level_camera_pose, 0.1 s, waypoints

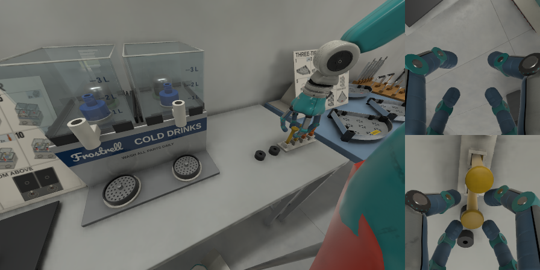R 310 280 361, 0 100 -1, -26 -1 -96, 36, tips 0 -25 123, 25 0 123, 0 24 123, -24 0 123. L -458 161 -195, -1 100 1, 79 0 62, 45, tips 0 30 123, 29 0 123, 0 -29 123, -29 0 123. Base. Head -38 40. Camera 1104, 0 64 77, 100 0 0
R578570340500600499474499404036t500500500i500500500m500500500r500500500 L386540201499600501579500562045t500500500i500500500m500500500r500500500 B500500500 E500500

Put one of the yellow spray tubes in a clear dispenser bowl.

R578570340500600500474500404034t500502500i498500500m500498500r502500500 L386540201500600500579500562046i501500500m500499500r499500500 E499502
